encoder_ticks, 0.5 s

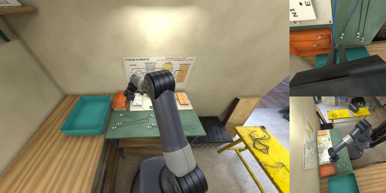R joints -23 51 65 27 64 85, 546 304 132, -11 39 -91, -96 -28 0, 10. Torso joints 480. Base. Head 0 45. Camera 23 154 728, 71 0 -71, 0 -100 0
1787,2625,2784,2352,2775,3014,10,480,0,0,2048,2048,2561

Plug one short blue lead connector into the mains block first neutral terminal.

1725,2627,2598,2082,2969,2924,0,480,0,0,2048,2046,2561
